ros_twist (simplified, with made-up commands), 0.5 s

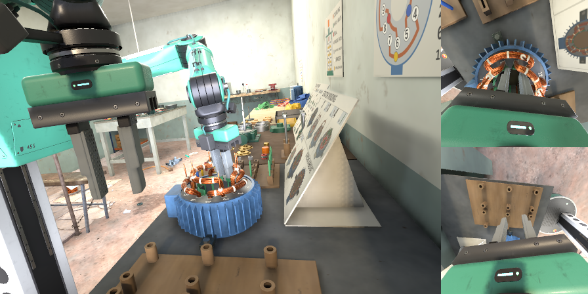R 568 -343 1033, 1 0 -100, -96 -26 -1, 32. L 597 23 909, 6 11 -99, 86 -51 0, 21. Base. Camera 749 -571 1122, -25 94 -23, 97 22 -13

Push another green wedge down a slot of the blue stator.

right_twist: {linear: {x: 0.000, y: 0.000, z: 0.000}, angular: {x: 0.00, y: 0.00, z: 0.00}}
right_gripper: {position: 0.032}
left_twist: {linear: {x: -0.002, y: 0.001, z: 0.123}, angular: {x: 0.00, y: 0.00, z: -0.12}}
left_gripper: {position: 0.021}
cmd_vel: {linear: {x: 0.000, y: 0.000}, angular: {z: 0.000}}
